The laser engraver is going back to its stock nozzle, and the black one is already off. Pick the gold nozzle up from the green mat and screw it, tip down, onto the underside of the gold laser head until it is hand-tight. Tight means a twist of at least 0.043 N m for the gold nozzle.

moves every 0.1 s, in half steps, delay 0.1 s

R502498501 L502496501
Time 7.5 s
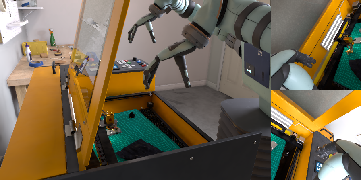C521 R509530482500600500400500504081t513490603i518589604m503590605e567499546 L522542378500600500600500496081t513510603i518411604m503410605e583519316

Rm500499500
Ri498500500m500484499
Ri496500500m500463488
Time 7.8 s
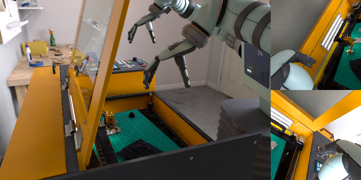C521 R508530482500600500400500504081t513490603i518589604m503589605e567499546 L522542378500600500600500496081t513510603i518411604m503410605e583519316

Ri496500500m501452468
Ri497500500m502463463
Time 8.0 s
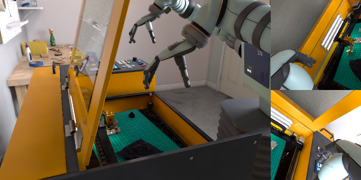C521 R508530482500600500400500504074t513490603i515589604m503563600e567499546 L522542378500600500600500496081t513510603i518411604m503410605e583519316

Rm501483472
Rm501496487
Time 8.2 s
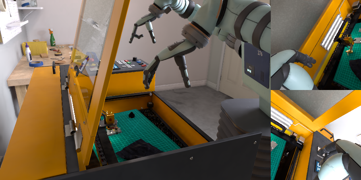C521 R508530482500600500400500504061t513490603i513589604m505537570e567499546 L522542378500600500600500496081t513510603i518411604m503410605e583519316

Rm500498494
Rm500500496
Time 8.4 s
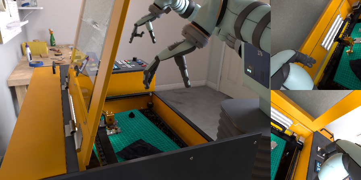C521 R508530482500600500400500504061t513490603i513589604m505537565e567499546 L522542378500600500600500496081t513510603i518411604m503410605e583519316

R501504494496502502500t500506501i500495501m500500497
R499518483491508504500t500511501i500489501
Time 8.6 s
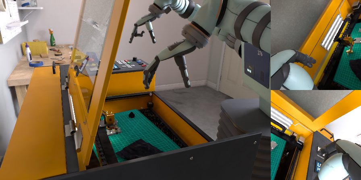C521 R508531481500600500400500504060t513490603i513589604m505536563e567499546 L522542378500600500600500496081t513510603i518411604m503410605e583519316

R497534470486514508500t500512501i500488501
R494550456480518509500t500513500i500487500
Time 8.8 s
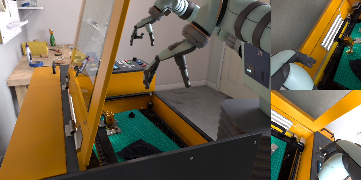C521 R508535478497600494401497510046t513499605i513579605m505537563e565501545 L522542378500600500600500496081t513510603i518411604m503410605e583519316

R492558448477520511500t500512500i500487500
R493562446475520513500t500512500i500488500
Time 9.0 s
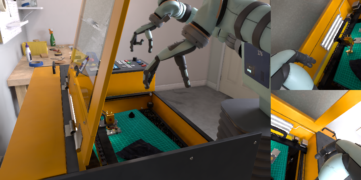C521 R507540473494599488401496516038t513504605i513573605m505537563e563504544 L522542378500600500600500496081t513510603i518411604m503410605e583519316

R494562445474520512500t500506500i500495500
R493564444474522512500t501518497i501484497m500500498 L504498500
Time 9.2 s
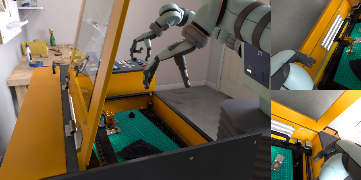C521 R505549465486596477404492526027t513512605i513565605m505537563e558511540 L522542378500600500600500496081t513510603i518411604m503410605e583519316

R493564444474524512500t500502500i500497500m501500500
R494564445474522512500t500502500i499499500m500500501e470528453
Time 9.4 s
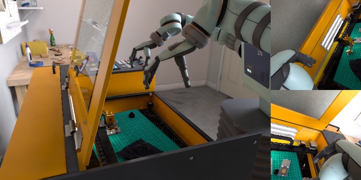C521 R504556458479593469407491536015t513520604i514558604m505537562e554517536 L522542378500600500600500496081t513510603i518411604m503410605e583519316

R493564444474522512500m500500501e473508445 L502496501
R493562444474522512500e474480428
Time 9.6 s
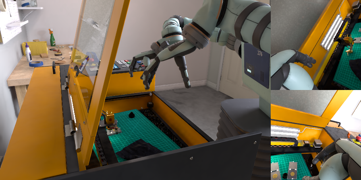C521 R503562453474590464410491542019t513517604i513561605m505536563e552517533 L522542378500600500600500496081t513510603i518411604m503410605e583519316

R494564442474522512500e479446405
R494564445474524512500e484442382
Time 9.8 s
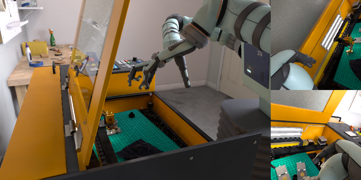C521 R501571444465583456415492552020t513517604i513562605m505537563e548512519 L522542378500600500600500496081t513510603i518411604m503410605e583519316

R493562446474524512500e489464373
R492562448474524512500e495492372
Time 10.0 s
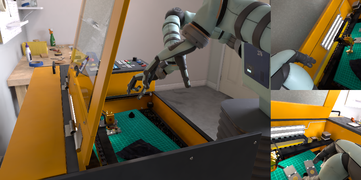C521 R500579438457577452420494560020t513517604i513562605m505537563e547507505 L522542378500600500600500496081t513510603i518411604m503410605e583519316

R490562447474524512500e500518375
R490564444475524510500e504542387
